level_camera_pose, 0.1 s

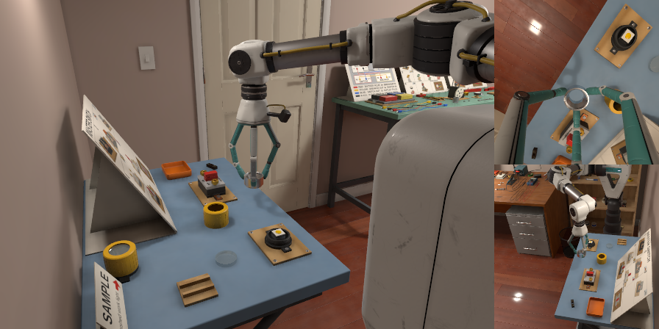R 13 344 770, 0 100 1, -88 0 -48, 44, tips 0 -29 199, 24 14 199, -25 14 199. Base. Camera 427, 0 37 93, 100 1 0
R503586443500600501412500452044t500500500i500500500m500500500 B500500500

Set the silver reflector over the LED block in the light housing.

R508584428500600500412500452030t500511497i487493496m514492496
